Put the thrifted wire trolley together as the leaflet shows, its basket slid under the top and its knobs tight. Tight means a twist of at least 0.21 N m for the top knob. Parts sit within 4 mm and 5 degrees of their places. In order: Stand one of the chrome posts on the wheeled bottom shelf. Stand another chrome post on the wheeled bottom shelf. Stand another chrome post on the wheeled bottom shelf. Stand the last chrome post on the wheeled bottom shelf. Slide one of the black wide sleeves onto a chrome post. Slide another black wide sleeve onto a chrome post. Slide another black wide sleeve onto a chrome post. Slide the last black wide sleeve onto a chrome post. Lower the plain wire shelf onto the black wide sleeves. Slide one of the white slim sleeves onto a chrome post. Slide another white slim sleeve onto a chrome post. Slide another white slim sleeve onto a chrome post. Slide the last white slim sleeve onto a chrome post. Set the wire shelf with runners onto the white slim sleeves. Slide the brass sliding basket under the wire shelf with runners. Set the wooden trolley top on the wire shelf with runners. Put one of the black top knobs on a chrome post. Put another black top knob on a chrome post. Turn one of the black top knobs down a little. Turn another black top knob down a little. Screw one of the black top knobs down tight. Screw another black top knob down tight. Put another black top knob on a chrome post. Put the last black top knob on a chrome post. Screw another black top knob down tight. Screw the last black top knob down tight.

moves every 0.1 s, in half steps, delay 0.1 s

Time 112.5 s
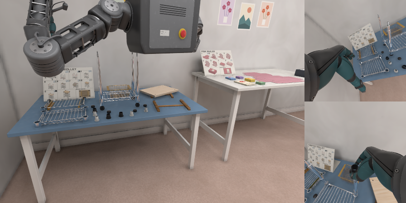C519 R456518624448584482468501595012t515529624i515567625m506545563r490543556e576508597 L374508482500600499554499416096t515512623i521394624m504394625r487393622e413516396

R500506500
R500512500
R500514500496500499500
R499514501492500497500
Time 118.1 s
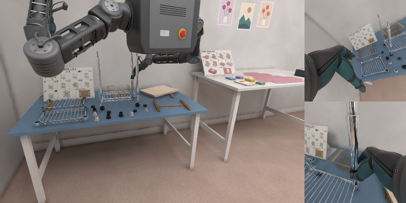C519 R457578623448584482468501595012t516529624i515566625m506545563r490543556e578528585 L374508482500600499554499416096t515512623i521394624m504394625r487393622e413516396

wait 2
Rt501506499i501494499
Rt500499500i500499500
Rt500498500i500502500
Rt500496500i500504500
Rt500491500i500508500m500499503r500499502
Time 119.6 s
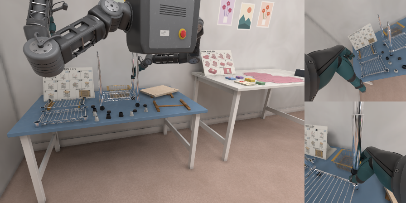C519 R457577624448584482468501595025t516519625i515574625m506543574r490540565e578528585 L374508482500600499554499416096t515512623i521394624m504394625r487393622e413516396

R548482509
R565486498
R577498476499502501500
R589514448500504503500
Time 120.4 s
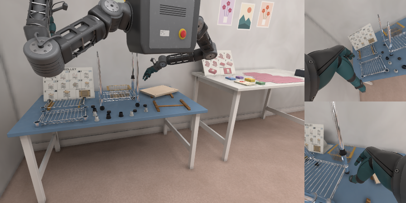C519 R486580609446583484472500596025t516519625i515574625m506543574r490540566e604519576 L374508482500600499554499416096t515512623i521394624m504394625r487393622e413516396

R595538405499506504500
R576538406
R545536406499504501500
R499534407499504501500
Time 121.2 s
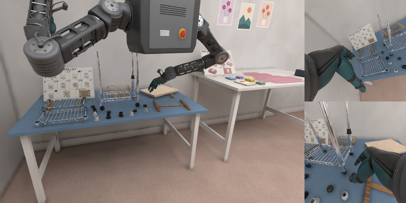C519 R493594572442581487478500598025t516519625i515574625m506543574r490540566e615524557 L374508482500600499554499416096t515512623i521394624m504394625r487393622e413516396

R405534405e419600431
R405538405500504500500e415588427
R408542405499504501500e412576424
R417550408500506503500e418562424
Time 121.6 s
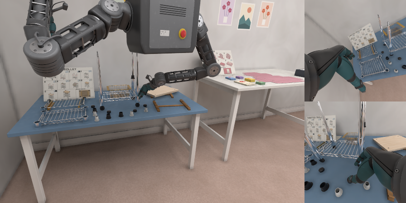C519 R474601553442580488480500598025t516519625i515574625m506543574r490540566e600544544 L374508482500600499554499416096t515512623i521394624m504394625r487393622e413516396

R432562413500508503500e425548425
R449560427500508503500
R465548447499506504500t499500500
R482528470
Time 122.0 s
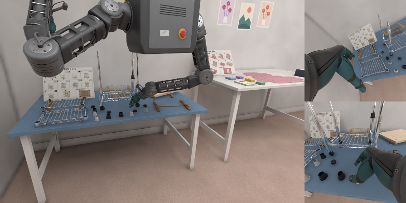C519 R461612537439579491485500599025t516519625i515574625m506543574r490540566e584554529 L374508481500600499554499416096t515512623i521394624m504394625r487393622e413516396

R493512490
R499504499
hold
R500500500
hold
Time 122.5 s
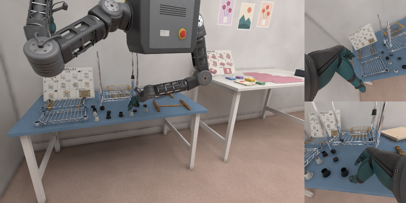C519 R459615534439578491486500599025t515519625i515574625m506543574r490540566e581556525 L374508482500600499554499416096t515512623i521394624m504394625r487393622e413516396

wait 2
R490506501
R477512502
R456520504
R443528505
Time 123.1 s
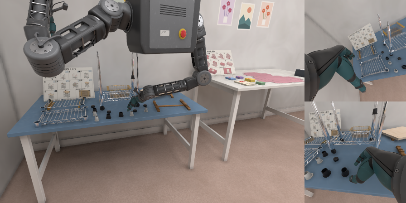C519 R458616534439578491486500599025t515519625i515574625m506543574r490540566e579556525 L374509482500600499554499416096t515512623i521394624m504394625r487393622e413516396

R443534505
R456536504
R475534502
R487532501
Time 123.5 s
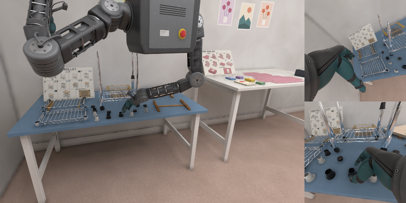C519 R447622535438578491486500599025t515519625i515574625m506543574r490540566e568559524 L374508482500600499554499416096t515512623i521394624m504394625r487393622e413516396

R494524500e483502505
R497518500
hold
hold
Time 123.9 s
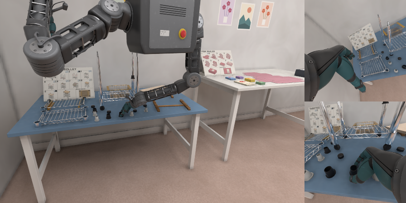C519 R445627535438578491486500599025t515519625i515574625m506543574r490540566e564559524 L374508482500600499554499416096t515512623i521394624m504394625r487393622e413516396

hold
hold
hold
Rt500506500i499495500
hold
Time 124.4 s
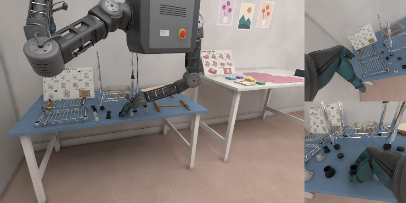C519 R445627535439578491486501599025t515519625i515574625m506543574r490540566e564559524 L374508482500600499554499416096t515512623i521394624m504394625r487393622e413516396

Ri500495500
Rt500505500i500494500
Rt500505500i500494500
Rt500505500i500494500
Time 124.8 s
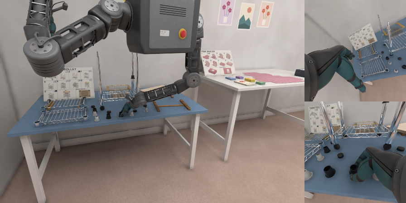C519 R445627535439578491486501599016t515525625i515569626m507543574r490540566e564559524 L374508482500600499554499416096t515512623i521394624m504394625r487393622e413516396

Rt500502499i500497499
Rt500507498i501493498m500500499r500500498
Rt501511497i502489497m500500497r500500497
Rt501512497i502489497
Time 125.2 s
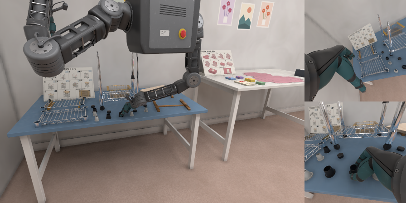C519 R445627535439578491486501599013t515526625i515566625m507543574r490540566e564559524 L374508482500600499554499416096t515512623i521394624m504394625r487393622e413516396

Rt501512497i502488497m500500497r500500497
Rt501512497m500500497r500500497
Rm500500497
Rm500500497r500500497
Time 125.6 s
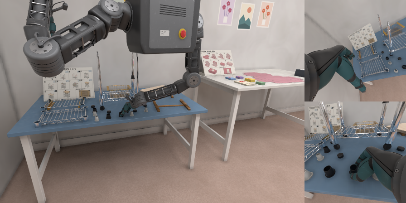C519 R445628535439578491486501599012t515527624i515565625m507543569r490541561e564559524 L374508482500600499554499416096t515512623i521394624m504394625r487393622e413516396

R499498499
Rm500500497r500501497
R500496500
R500492500m500500497r500501498
R499476501
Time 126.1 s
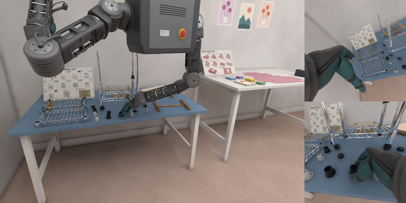C519 R445627535439578491486501599012t515527624i515565625m507543566r490541558e564559524 L374508482500600499554499416096t515512623i521394624m504394625r487393622e413516396

R499458501
R496434507m500501499r500501499
R494414514501494499500e518498519
R487394527503488500500e516496540
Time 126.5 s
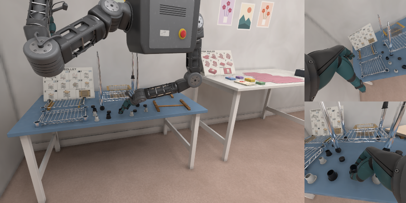C519 R445619536439578491486501599012t515527624i515565625m507544564r490542557e566559524 L374508482500600499554499416096t515512623i521394624m504394625r487393622e413516396

R481380538500482500500e512494558
R477372545500478500500e503492569
R475368549500474500500e493490579
R475366549500474500500e485486585
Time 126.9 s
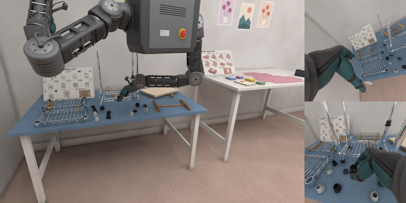C519 R442596542440579485475500597013t515527624i515565625m507544563r490543556e568558534 L374508482500600499554499416096t515512623i521394624m504394625r487393622e413516396

R475366549500474500500e475482586
R475366549500474500500e466476586
R475366549499474499500e459472587
R475366549497474500500e452466586
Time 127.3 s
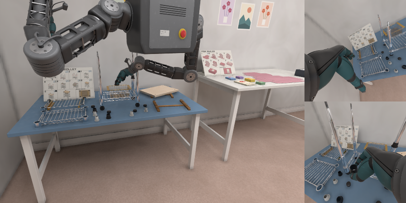C519 R437570551444579475458499591013t515527624i515565625m507544563r490543556e564554551 L374508482500600499554499416096t515512623i521394624m504394625r487393622e413516396

R475366549497474500500e446460583
R481370552500474500500e449454580
R491372556500474500500e458446577
R510384565500474500500e479444573
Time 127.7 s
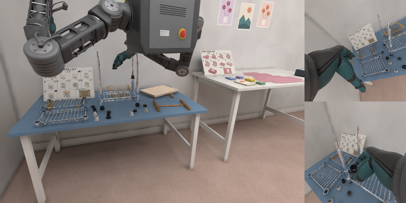C519 R433543561449579465443500582013t515527624i515565625m507544563r490543556e554547567 L374508482500600499554499416096t515512623i521394624m504394625r487393622e413516396

R533398574499476499500e505444568
R561420574499476499500
R588442565497478500500
R612464553499478501500
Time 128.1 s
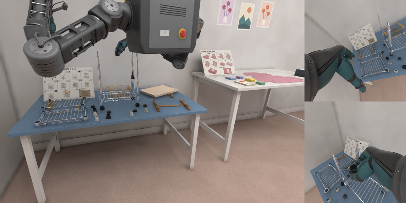C519 R439522574456579457429500571013t515527624i515565625m507544563r490543556e554536581 L374508482500600499554499416096t515512623i521394624m504394625r487393622e413516396

R627480544500480500500
R631486540500480500500
R628490537499480499500
R608492531499484499500
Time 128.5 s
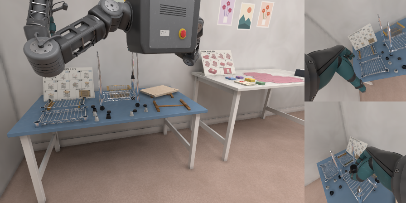C519 R463517584462579451420499561013t515527624i515565625m507544563r490543556e576531583 L374508482500600499554499416096t515512623i521394624m504394625r487393622e413516396

R579494524499488499500
R546498513499492499500
hold
hold
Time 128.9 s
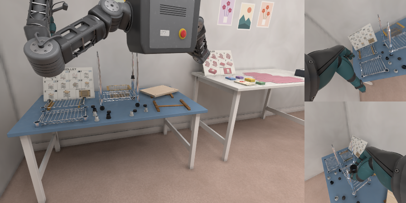C519 R480515589467579448415499553013t515527624i515565625m507544563r490543556e591526580 L374508482500600499554499416096t515512623i521394624m504394625r487393622e413516396

hold
hold
hold
R492502494
R480506486
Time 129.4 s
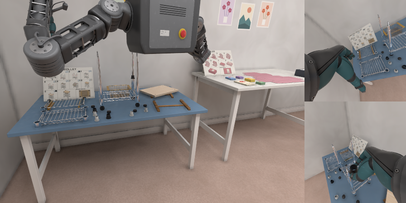C519 R481515589467579448415500553013t515527624i515565625m507544563r490543556e592526580 L374508482500600499554499416096t515512623i521394624m504394625r487393622e413516396

R465508473
R457510467t502512497i501489497m500501499e462520504
R459508470497500500500
R471506478
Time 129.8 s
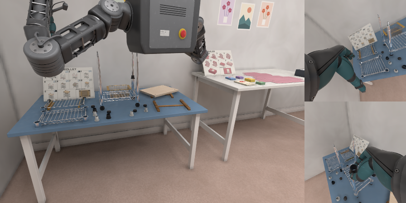C519 R475517585467579448415500553013t515527624i515565625m507545563r490543556e587528580 L374508482500600499554499416096t515512623i521394624m504394625r487393622e413516396

R486504488
hold
hold
hold
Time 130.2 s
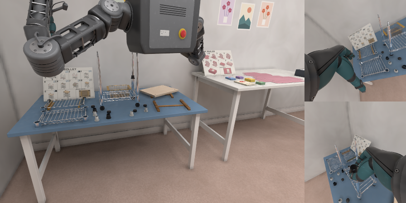C519 R471518582468578447415501553013t516527624i515565625m507545562r490543556e583530581 L374508482500600499554499416096t515512623i521394624m504394625r487393622e413516396

R500500500
R500504500
R500510500
R500514500499500499500
R499514501497500494500
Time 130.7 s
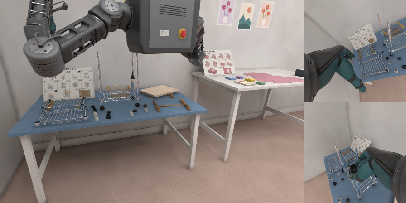C519 R471519582468578447415501553013t516527624i515565625m507545562r490543556e583530580 L374508482500600499554499416096t515512623i521394624m504394625r487393622e413516396

R497512503496500493500
R496510504496500493500
R497512503494500491500
R496510501494500491500
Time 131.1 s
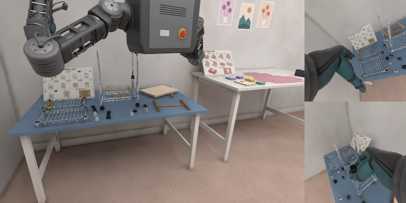C519 R471521582471578444415506553013t516527624i515565625m507545562r490543556e582530581 L374508482500600499554499416096t515512623i521394624m504394625r487393622e413516396

R494512503494500491500t500512497
R494512503494500491500
R494512503494500491500
R496510504496500490500
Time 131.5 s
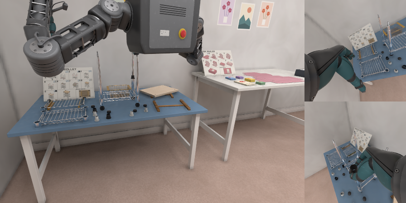C519 R470524582476577441416513552013t516527624i515565625m507545562r490543556e580530582 L374508482500600499554499416096t515512623i521394624m504394625r487393622e413516396

R496512504497502491500
R497512503497502494500
R500514500497500497500
R501512499
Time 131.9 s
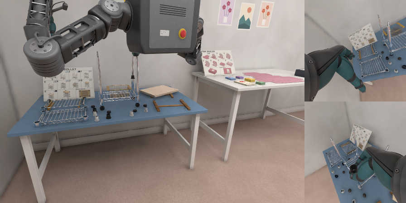C519 R469526583480577439417519552013t516527624i515565625m507545562r490543556e578530583 L374508482500600499554499416096t515512623i521394624m504394625r487393622e413516396

R501512499503500503500
R500512500504500504500
R501512499504500507500
R500512500504500507500
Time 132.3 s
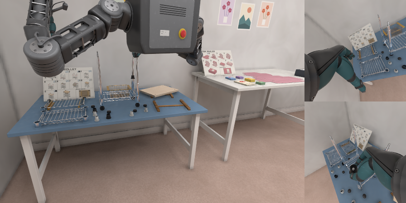C519 R469529583478577440416517552013t516527624i515565625m507545562r490543556e579530582 L374508482500600499554499416096t515512623i521394624m504394625r487393622e413516396

R500512500504500507500
R500512500503500506500
R500512500
R500512500501500501500
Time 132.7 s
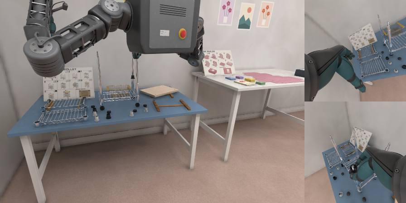C519 R469531583475578442416512553013t516527624i515565625m507545562r490543556e582532580 L374508482500600499554499416096t515512623i521394624m504394625r487393622e413516396

R500512500
R500512500
R500514500t499512497
R499512501
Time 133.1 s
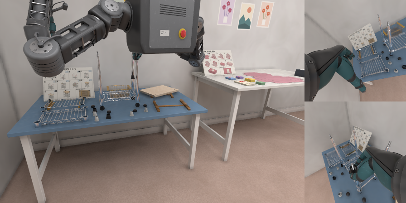C519 R469533583474578443416511553013t515527624i515565625m507545562r490543556e583532579 L374508482500600499554499416096t515512623i521394624m504394625r487393622e413516396

R499512501499500499500
R499508501497500497500
R500508500
R500506500499500496500
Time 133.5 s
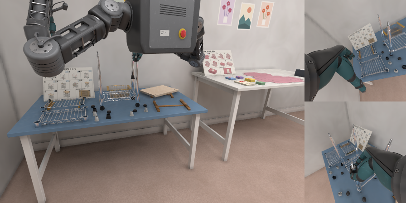C519 R469535583475577442416513553013t514528624i515565625m507545562r490543556e583533578 L374508482500600499554499416096t515512623i521394624m504394625r487393622e413516396

R500508500499500496500
R501504499503500503500
R506504494507500513500
R511504492510500516500
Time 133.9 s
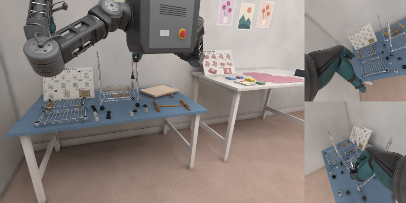C519 R469537583475578442416512553013t514528624i515565625m507545562r490543556e583533578 L374508482500600499554499416096t515512623i521394624m504394625r487393622e413516396

R513508490510500516500t502512497
R509504494507500513500
hold
hold
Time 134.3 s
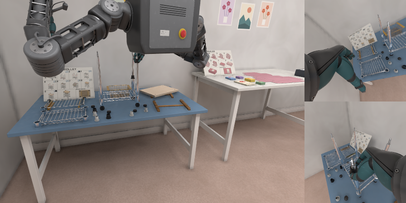C519 R471538582467578447415501553013t514527624i515565625m507545562r490543556e589534573 L374508482500600499554499416096t515512623i521394624m504394625r487393622e413516396

hold
hold
hold
R500518500
R500540500
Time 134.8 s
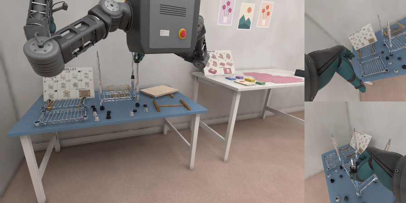C519 R471538582467578447415501553013t515527624i515565625m507545562r490543556e590534573 L374508482500600499554499416096t515512623i521394624m504394625r487393622e413516396

R501566499
R501582499
R501592499
R500594500
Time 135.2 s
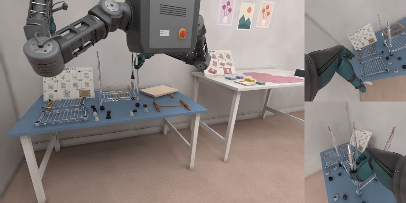C519 R471551582467578447415501553013t515527624i515565625m507545562r490543556e592536569 L374508482500600499554499416096t515512623i521394624m504394625r487393622e413516396

R500592500
R500590500
R501580499
R501568499
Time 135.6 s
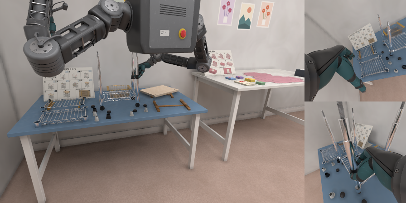C519 R471569582467578447415501553013t515527624i515565625m507545562r490543556e592539563 L374508482500600499554499416096t515512623i521394624m504394625r487393622e413516396

R501546499
R500526500
hold
hold
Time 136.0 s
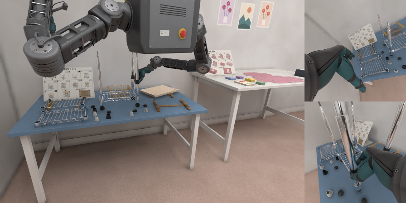C519 R471578582467578447415501553013t515527624i515565625m507545562r490543556e592541561 L374508482500600499554499416096t515512623i521394624m504394625r487393622e413516396

hold
Rt501506499i501494499
R500502500500498500500t501500500i500499500
Rt500498500i500502500
Rt500496500i500504500
R500500497t499492500i500508500m500499503r500499502
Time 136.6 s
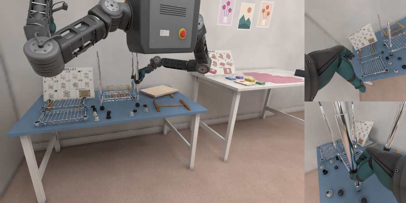C519 R471578582467578447415501553015t515526624i515567626m507545562r490543556e592541561 L374508482500600499554499416096t515512623i521394624m504394625r487393622e413516396

Rt500493500i500507500m500499506r500499505
Rt500496500r500497506
Ri500501500m499500506r500498506
Rm499500506r500499505
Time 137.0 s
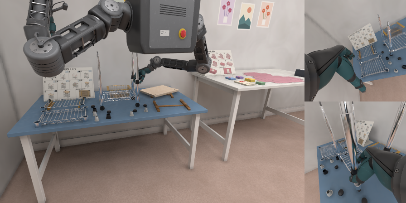C519 R471578581467578447415501553025t515519624i515574626m507544567r490541560e592541561 L374508482500600499554499416096t515512623i521394624m504394625r487393622e413516396

hold
hold
Rm500500502r500500501
R503496506
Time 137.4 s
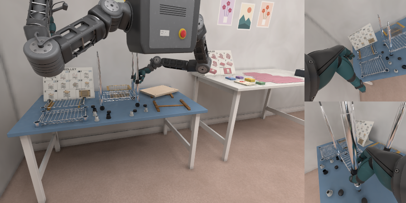C519 R471578581467578447415501553026t515519624i515575626m506544573r490540565e592541561 L374508482500600499554499416096t515512623i521394624m504394625r487393622e413516396

R508492514
R515486527
R523480539
R526478541
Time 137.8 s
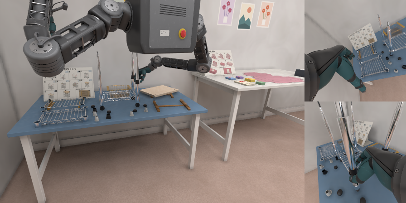C519 R472576584467578447415501553025t515519624i515575626m506544574r490540566e593540562 L374508482500600499554499416096t515512623i521394624m504394625r487393622e413516396

R522482534
R512490521
hold
R501500501
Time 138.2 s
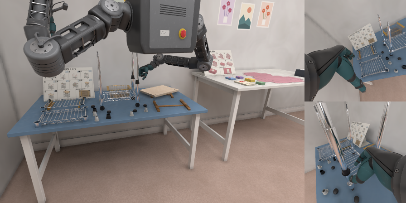C519 R477573591467578447415500553025t515519624i515575626m506544574r490540566e595537565 L374508482500600499554499416096t515512623i521394624m504394625r487393622e413516396

hold
hold
hold
Re508484517
Re516464534
